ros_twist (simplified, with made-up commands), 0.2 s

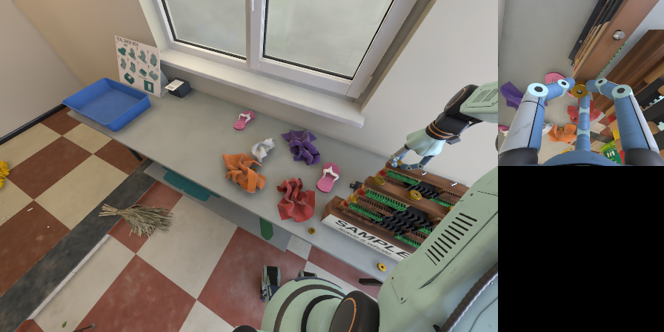R 475 -280 249, -1 0 -100, -95 32 1, 21, tips 0 -19 147, 12 10 145, -13 15 146. Base. Camera 41 219 774, 54 8 -84, 14 -99 0

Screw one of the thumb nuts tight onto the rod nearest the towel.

twist: {linear: {x: 0.000, y: 0.000, z: 0.000}, angular: {x: 0.00, y: 0.00, z: -0.01}}
gripper: {position: 0.006}
thumb: {thumb_x: -0.005, thumb_y: -0.073, thumb_z: 0.037}
index: {index_x: 0.064, index_y: 0.004, index_z: 0.033}
middle: {middle_x: -0.037, middle_y: 0.114, middle_z: 0.059}
cmd_vel: {linear: {x: 0.000, y: 0.000}, angular: {z: 0.00}}
